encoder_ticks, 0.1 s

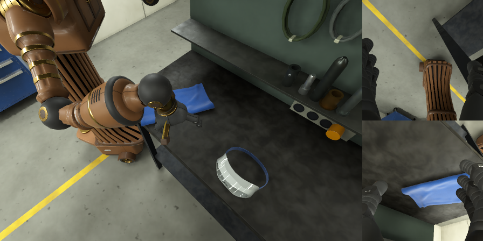R joints 27 55 87 -112 106 7, 542 -518 152, 16 23 -96, -99 9 -14, 101, tips 0 -61 145, 23 58 147, 0 58 147, -23 58 147. L joints 53 0 62 0 -115 90, 698 237 113, 0 0 -100, 0 -100 0, 126, tips 0 76 145, 23 -74 147, 0 -74 147, -23 -74 147. Torso joints 835. Camera 592 -869 696, -7 56 -83, 100 2 -7
2351,2676,3039,776,3252,2125,101,0,-61,145,23,58,147,0,58,147,-23,58,147,2655,2048,2753,2048,737,3072,126,0,76,145,23,-74,147,0,-74,147,-23,-74,147,835

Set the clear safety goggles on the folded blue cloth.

2455,2605,2922,610,3263,1878,88,0,-56,145,23,51,147,0,50,147,-23,50,147,2654,2048,2753,2048,737,3072,126,0,76,145,23,-74,147,0,-74,147,-23,-74,147,835
